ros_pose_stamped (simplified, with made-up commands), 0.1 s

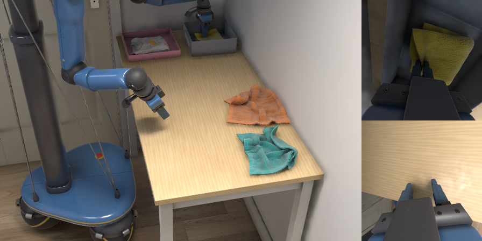R 348 -334 80, 41 32 -86, 30 -93 -21, 50. L 666 325 40, 3 5 -100, 14 -99 -5, 10. Base. Camera 147 -1751 1093, 15 79 -60, 98 -19 0
right_pose: {position: {x: 0.3482, y: -0.3339, z: 0.0796}, orientation: {x: -0.955, y: -0.124, z: -0.231, w: 0.139}}
right_gripper: {position: 0.0498}
left_pose: {position: {x: 0.6658, y: 0.3248, z: 0.0402}, orientation: {x: -0.997, y: -0.070, z: -0.019, w: 0.026}}
left_gripper: {position: 0.0100}
base: {forward: 0.0000, left: 0.0000, turn_left: 0.000}

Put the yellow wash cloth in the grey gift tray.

right_pose: {position: {x: 0.3483, y: -0.3338, z: 0.0796}, orientation: {x: -0.955, y: -0.124, z: -0.231, w: 0.139}}
left_pose: {position: {x: 0.6658, y: 0.3242, z: 0.0400}, orientation: {x: -0.997, y: -0.070, z: -0.019, w: 0.025}}
left_gripper: {position: 0.0085}
base: {forward: 0.0000, left: -0.0001, turn_left: 0.000}
